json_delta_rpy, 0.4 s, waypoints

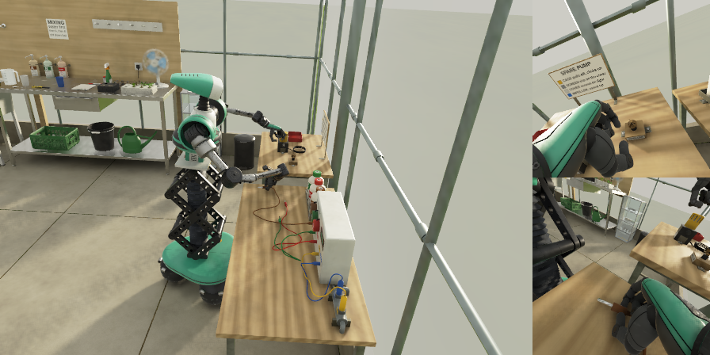R 409 -45 14, -32 -7 -94, -20 98 -1, 1, tips 18 36 105, 18 59 106, 6 45 63, -10 41 56, -22 41 51. L 474 285 204, 28 -25 -93, -93 -30 -20, 14, tips 18 -26 106, 17 -67 108, 7 -43 74, -10 -40 66, -22 -39 59. Base. Camera 466 -2036 1111, -3 89 -45, 100 5 5

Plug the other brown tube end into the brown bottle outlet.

{"right": {"position": {"x": 53.5, "y": -43.0, "z": 60.7}, "rotation": {"roll": 2.4, "pitch": -15.5, "yaw": -2.1}, "grip": 0.00, "thumb": {"thumb_x": 1.5, "thumb_y": 11.1, "thumb_z": -5.8}, "index": {"index_x": 2.2, "index_y": -11.8, "index_z": -6.2}, "middle": {"middle_x": 0.0, "middle_y": 1.0, "middle_z": 0.0}, "ring": {"ring_x": -1.0, "ring_y": 2.0, "ring_z": -1.0}, "little": {"little_x": 0.5, "little_y": -0.6, "little_z": 0.0}}, "left": {"position": {"x": -0.2, "y": -0.1, "z": 0.1}, "thumb": {"thumb_x": 0.0, "thumb_y": -0.2, "thumb_z": -0.1}, "index": {"index_x": 0.4, "index_y": 0.0, "index_z": 0.5}, "middle": {"middle_x": 0.0, "middle_y": 0.0, "middle_z": -0.1}, "ring": {"ring_x": 0.0, "ring_y": 0.0, "ring_z": -0.2}, "little": {"little_x": 0.2, "little_y": 0.0, "little_z": 0.1}}, "base": {"forward": 0.0, "left": 0.1, "turn_left": 0.0}}
